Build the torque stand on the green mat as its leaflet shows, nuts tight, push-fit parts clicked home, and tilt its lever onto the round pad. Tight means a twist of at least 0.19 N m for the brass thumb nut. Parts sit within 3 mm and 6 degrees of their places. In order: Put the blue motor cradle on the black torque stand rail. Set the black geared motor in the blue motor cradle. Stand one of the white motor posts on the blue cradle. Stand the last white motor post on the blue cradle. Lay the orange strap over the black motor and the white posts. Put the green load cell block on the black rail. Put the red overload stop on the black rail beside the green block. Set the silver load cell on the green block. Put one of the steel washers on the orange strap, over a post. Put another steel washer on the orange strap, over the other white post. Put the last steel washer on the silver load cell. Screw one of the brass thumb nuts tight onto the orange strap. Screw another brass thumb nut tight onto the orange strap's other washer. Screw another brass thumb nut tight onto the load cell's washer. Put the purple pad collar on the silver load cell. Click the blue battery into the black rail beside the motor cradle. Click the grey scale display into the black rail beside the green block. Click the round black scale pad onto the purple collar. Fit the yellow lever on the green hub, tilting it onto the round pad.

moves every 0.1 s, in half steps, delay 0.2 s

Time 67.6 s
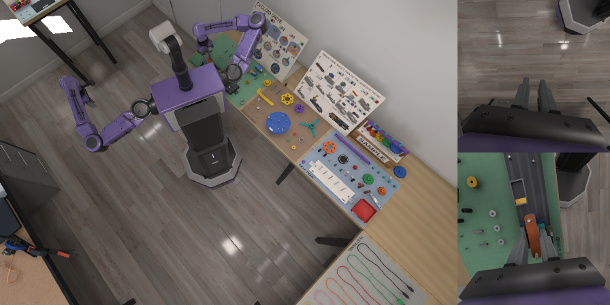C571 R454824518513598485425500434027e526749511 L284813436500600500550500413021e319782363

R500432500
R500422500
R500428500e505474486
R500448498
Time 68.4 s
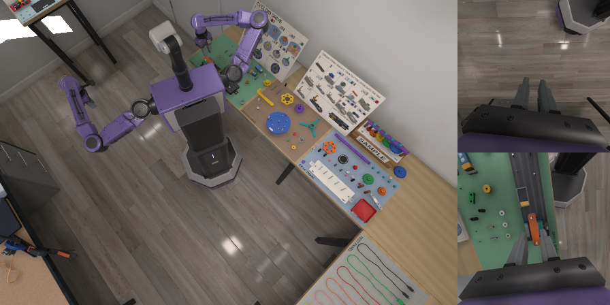C571 R454809518513598485425500434027e528743508 L284813436500600500550500413021e319782363

hold
hold
B496500499
B489500498
B480500496
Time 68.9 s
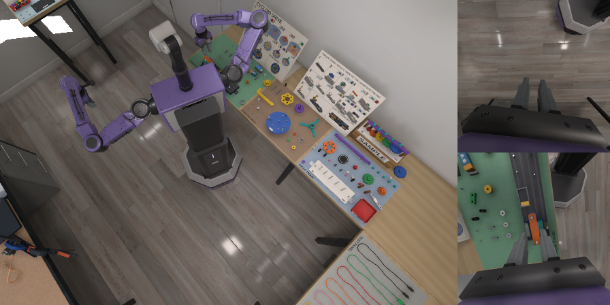C571 R454809518513598485425500434027e528743507 L284813436500600500550500413021e319782363

B472500494
B465500492
B458500490
B451501489
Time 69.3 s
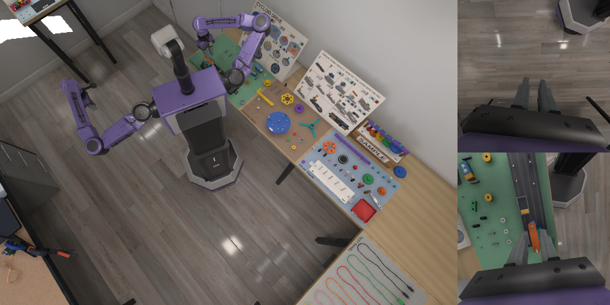C571 R460809507513598485424500435027e534743495 L288813428500600500548500412021e322782354

B446501488
B441501488
B436501487
B433501486
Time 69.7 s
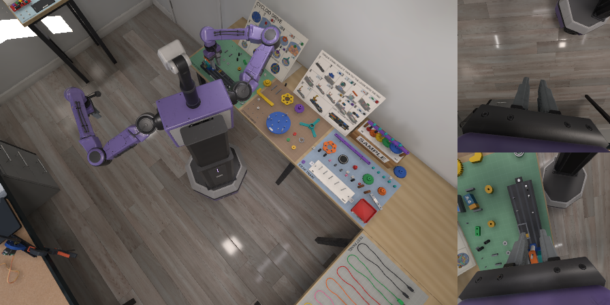C571 R470809488513598485422500438027e545743470 L296813414500600500546500411021e329782337

B431501486
B429501485
B429501485
B430501485
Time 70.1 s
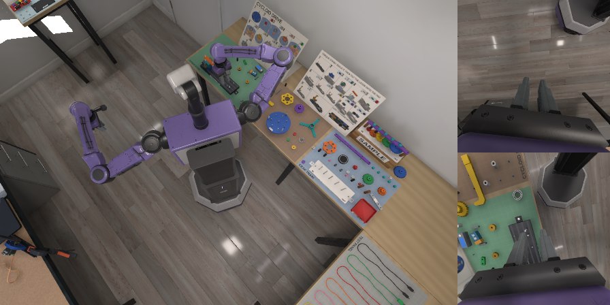C571 R486809456512598484419500441027e558743438 L309813390500600500541500409021e336782314

B431501485
B433501485
B437501487
B441501488
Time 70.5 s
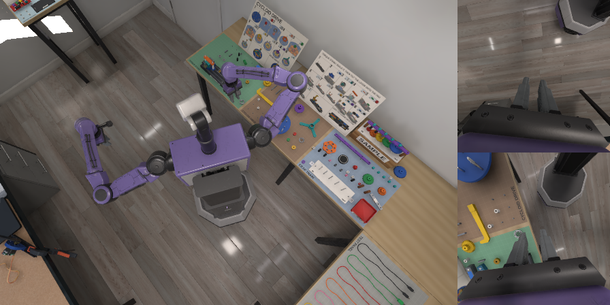C571 R498809429511598484417500445027e570743404 L318813371500600500537501407021e343782291

B446501489
B452501490
B459500492
B466500494
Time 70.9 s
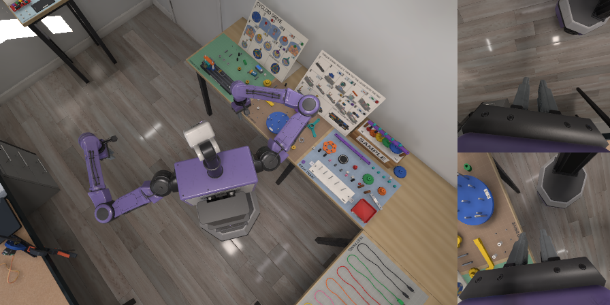C571 R507809403510598483415500448027e579743377 L325813352500600501534501406021e347782273

B473500494
B481500495
B489500497
B498500497
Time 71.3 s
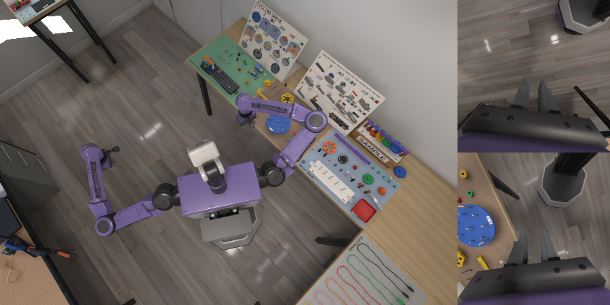C571 R512809388510598483414500450027e583743364 L329813341500600501532501405021e349782263

B508500491
B520500481
B531499468
R501504506 L501502508 B542498458
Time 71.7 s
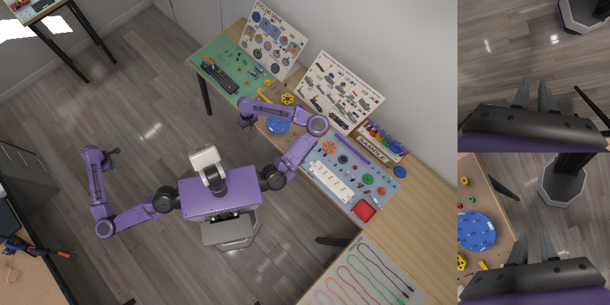C571 R514808389510598483413500451027e584743364 L330813344500600501530501405021e348782269

L503500508 B551498450
R504502502 B557497445
L502500504 B562497439
B565496437
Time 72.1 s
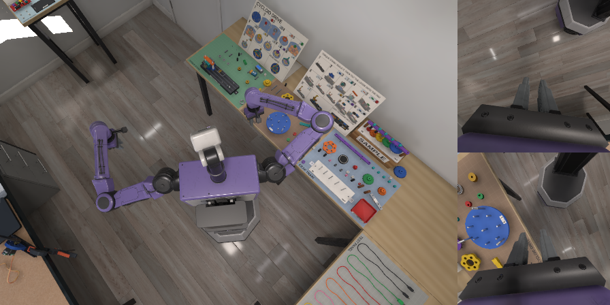C571 R525809403508598482407500463027e592743369 L336813383500600501518501402021e345782309

B566496437
B565496438
B561497442
B555497447
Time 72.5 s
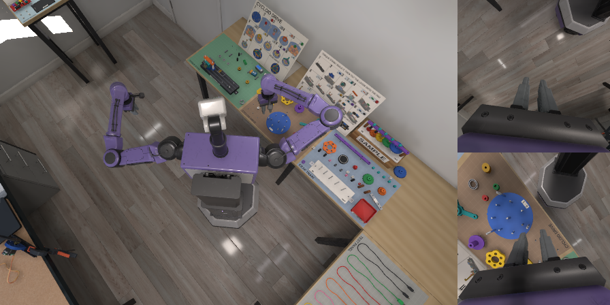C571 R544809420504598481402500481027e603743373 L355814437500600500498500400021e349782362

B548498454
B539498463
B528499473
R498498498 B517499485
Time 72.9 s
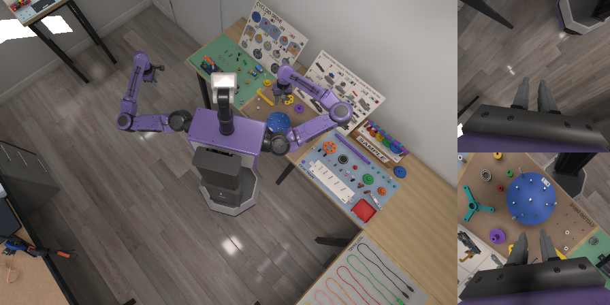C571 R563809432500598480400500498027e612743376 L380814480500600500482500402021e359782401

L495498491
hold
hold
R498500500
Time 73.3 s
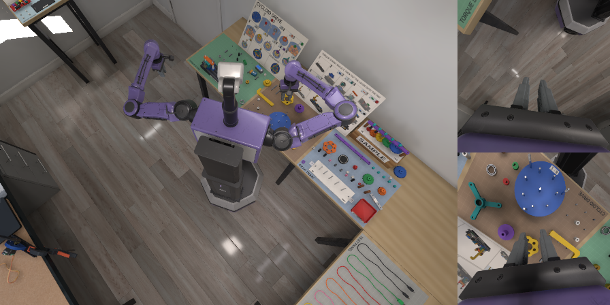C571 R566809434500598480400500501027e614743377 L384813486500600500479500402021e362782408

hold
hold
hold
hold
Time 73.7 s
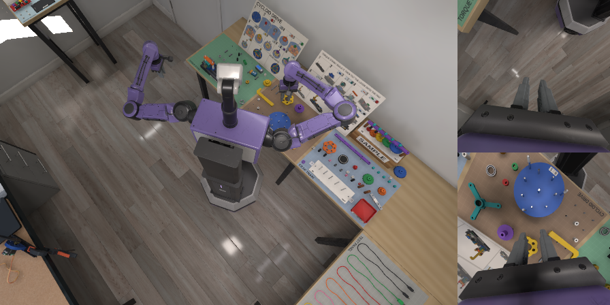C571 R566809434500598480400500501027e614743377 L384813486500600500479500402021e362782408

hold
hold
R519502496500502500500
R541504492502506500500
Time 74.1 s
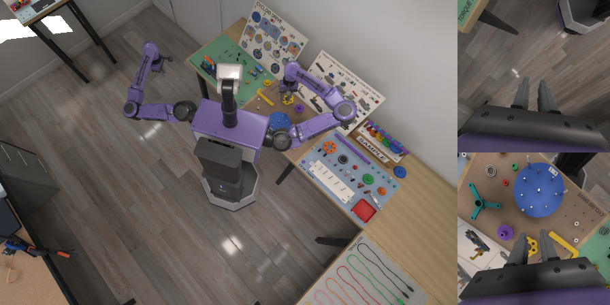C571 R566809434500598480400500501027e614743377 L384813486500600501479501402021e362782408

R576506483504512500500
R605510478504516500500
R628512471504520498500e529558406
R636514467504522498500
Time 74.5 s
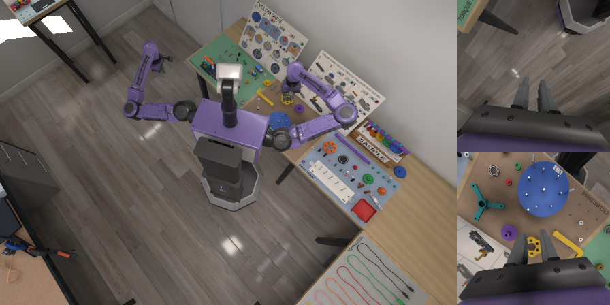C571 R573809432499598481400500504027e617746369 L384814486500600500479500402021e362782408

R639516460504522498500
R637514455504522498500
R636514449504522498500
R634514443504522496497
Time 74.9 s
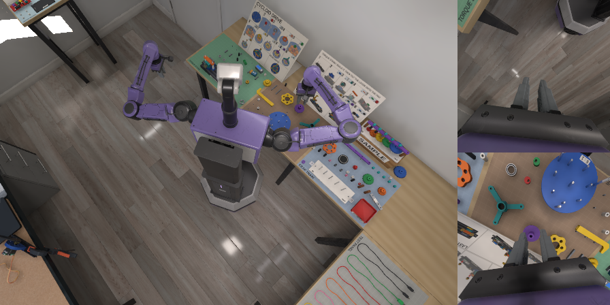C571 R597812426497599485402499518027e620756354 L384813486500600500479500402021e362782408

R633516435504522496500
R628516428504522496500
R623514420504522496500
R619514413504522496500
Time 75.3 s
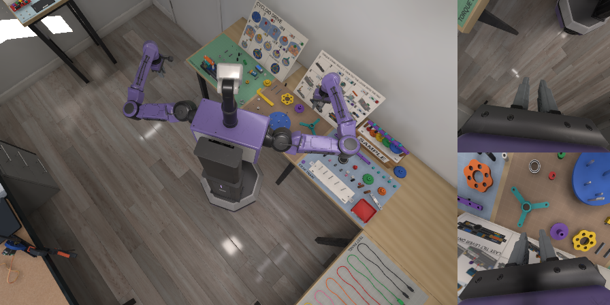C571 R615814419496599488404499528024e619768340 L384813486500600500479500402021e362782408

R612514405502522496500
R607514398502520496500
R599512391502520496500
R592512385502520496500
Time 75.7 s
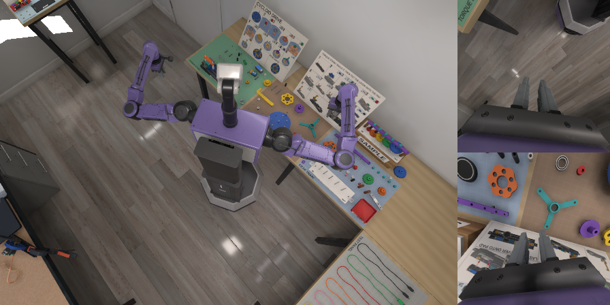C571 R636816403496600491408499540024e615779329 L384813486500600500479500402021e362782408

R583512378502522496500
R575512373502522498500e456524439
R567512368502522498500e456512439
R562512365502520496500e454500437
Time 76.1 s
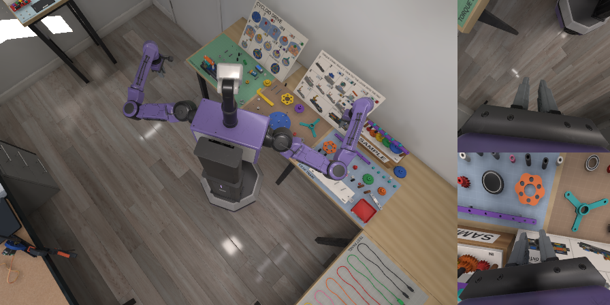C571 R648818387496600494413499549024e608787320 L384813486500600500479500402021e362782408

R554510361502520496500
R548510360502520496500e451504445
R542508358502520496500
R536510357500520496500
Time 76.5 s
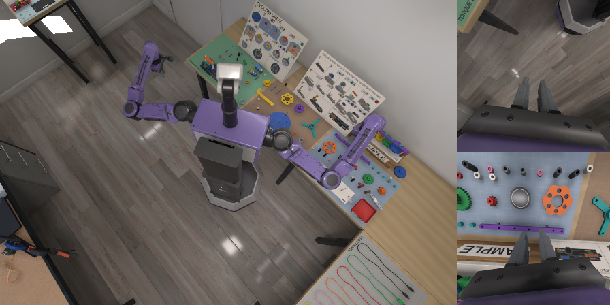C571 R657820367496600497419499558024e601788311 L384813486500600501479500402021e362782408

R530510356502518496500
R526510356502518496500e455504463
R524510356502518496500
R524508362500518496500
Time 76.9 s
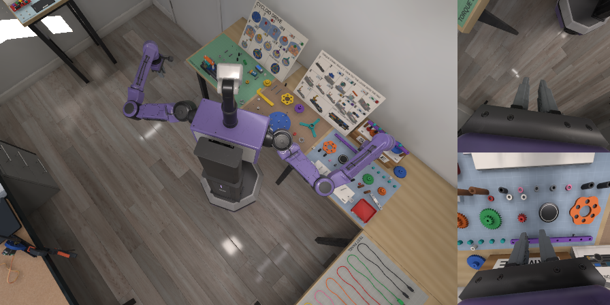C571 R663822344498600499425499567024e593790305 L384813486500600501479501402021e362782408

R520508381500514496500
R515506409500512498500
R510504445
R505502472
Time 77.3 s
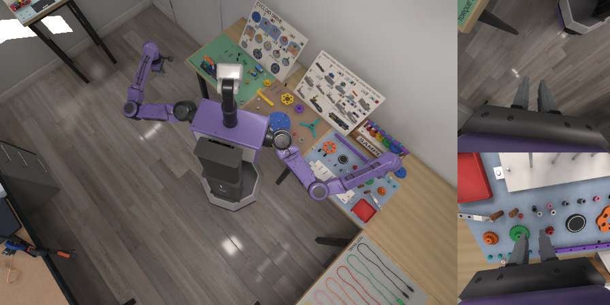C571 R667823322499600500432499573024e589791301 L384813486500600501479501402021e362782408

hold
hold
hold
L512492503500506500500
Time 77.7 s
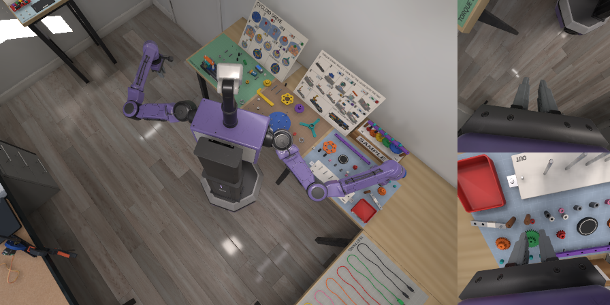C571 R668823318499600500433499575024e589791301 L384813486500600501479500402021e362782408

L525484509500514500503
L547484515500528500500
L566490521500538500500
L580496524500546500500
